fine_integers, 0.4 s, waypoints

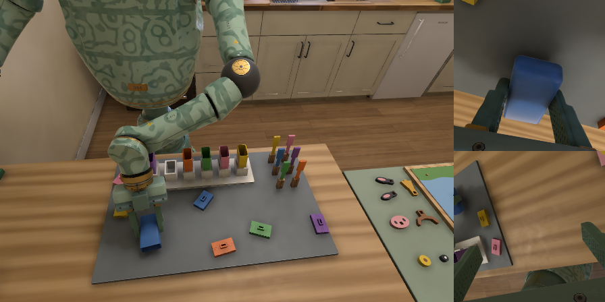R 427 -278 245, 30 37 -88, 0 -92 -39, 110. L 554 90 46, 45 12 -88, -26 96 0, 44. Base. Camera 850 251 626, -69 4 -72, 1 100 4
42716,-27829,24546,-27113,876,-4119,11000,55372,9004,4586,-3542,26343,817,4369,0,0,0

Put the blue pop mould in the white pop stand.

42714,-27818,24551,-27110,874,-4122,11000,53887,10910,4613,-12677,23785,3217,4031,-2,1,1
